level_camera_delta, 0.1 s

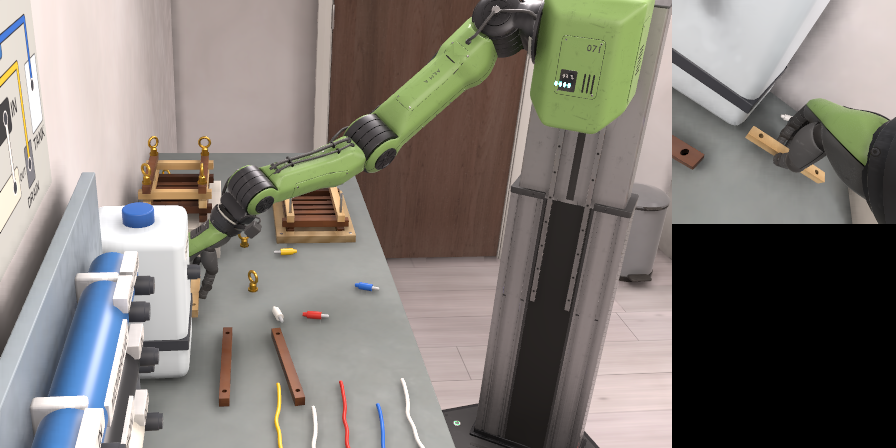R -224 746 1242, -1 100 1, -99 -1 -14, 12, tips 15 33 125, 22 61 126, 4 60 126, -10 40 66. Base. Camera 784, 2 43 90, 100 -5 0

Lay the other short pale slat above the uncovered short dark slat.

R499453502501504502488t499504499i500498499m500497498r500500499
